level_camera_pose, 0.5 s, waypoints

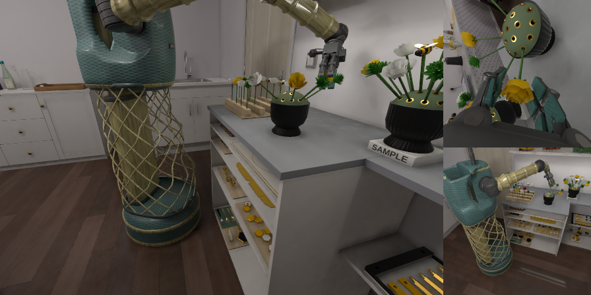R 396 68 793, -33 70 -64, 46 71 53, 53. Base. Camera 1146, 0 40 92, 100 1 0
R599517448467570436546571553053 B500500500

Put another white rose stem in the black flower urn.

R604507458 B501500500
